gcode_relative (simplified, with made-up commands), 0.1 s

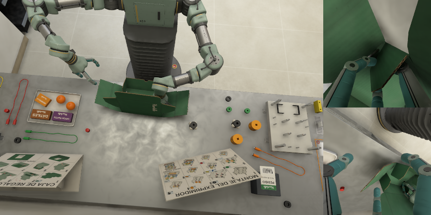R 432 -303 143, 1 30 -96, -6 95 29, 112, tips 0 -64 146, 55 32 147, -55 32 147. L 563 87 20, 22 -1 -98, 96 -16 21, 0, tips 0 7 146, 9 -4 145, -6 -2 146. Base. Camera 912 102 1149, -30 0 -95, -7 100 2

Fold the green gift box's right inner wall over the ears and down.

T1 G91 G1 X-1.3 Y-4.4 Z-1.1 A0.1 B0.3 C-0.9 S111.5
T2 G91 G1 X0.0 Y0.0 Z0.0 A0.0 B0.0 C0.0 S0.3
